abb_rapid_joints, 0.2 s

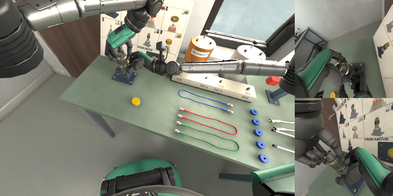R joints 95 48 -109 102 122 10 35, 583 3 77, 1 94 -35, 100 -1 1, 43, tips 15 7 125, 15 86 126, 6 43 74, -10 40 66, -21 39 59. L joints 112 -6 -104 53 84 -114 143, 586 12 117, 1 0 -100, -1 -100 0, 36, tips 14 -20 124, 24 -70 125, 7 -72 125, -10 -43 56, -22 -42 50. Torso joints 157. Base. Camera 181 -15 422, 52 -13 -84, -17 -98 4
T_ROB_R: MoveAbsJ [95.5,48.3,-108.6,102.4,122.3,9.5,35.4], vmax, fine, tool0;
T_ROB_R: g_MoveTo 43.0;
T_ROB_R: Set_thumb [15.2,6.8,124.7];
T_ROB_R: Set_index [15.1,86.2,125.5];
T_ROB_R: Set_middle [6.3,43.5,74.3];
T_ROB_R: Set_ring [-9.7,40.5,66.0];
T_ROB_R: Set_little [-20.8,38.9,59.3];
T_ROB_L: MoveAbsJ [112.3,-5.6,-103.6,52.7,83.5,-114.0,142.6], vmax, fine, tool0;
T_ROB_L: g_MoveTo 36.3;
T_ROB_L: Set_thumb [14.4,-19.6,124.3];
T_ROB_L: Set_index [23.7,-70.0,125.4];
T_ROB_L: Set_middle [6.6,-72.0,125.2];
T_ROB_L: Set_ring [-9.9,-42.9,55.7];
T_ROB_L: Set_little [-21.8,-41.7,50.4];
Set_torso [156.7];
Set_base [0.0,0.0,0.0];

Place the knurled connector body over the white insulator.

T_ROB_R: g_MoveTo 38.3;
T_ROB_R: Set_thumb [15.2,9.4,124.7];
T_ROB_R: Set_index [15.1,81.6,125.5];
T_ROB_R: Set_middle [6.3,43.5,74.8];
T_ROB_R: Set_ring [-9.8,40.8,65.9];
T_ROB_R: Set_little [-20.6,38.8,59.3];
T_ROB_L: MoveAbsJ [112.3,-5.2,-103.7,53.6,83.1,-113.5,141.9], vmax, fine, tool0;
T_ROB_L: g_MoveTo 21.6;
T_ROB_L: Set_thumb [17.3,-54.6,112.3];
T_ROB_L: Set_index [21.3,-53.1,120.4];
T_ROB_L: Set_middle [6.2,-54.5,118.7];
T_ROB_L: Set_ring [-10.0,-43.1,55.3];
T_ROB_L: Set_little [-21.2,-40.9,51.1];
Set_base [0.1,0.1,0.0];
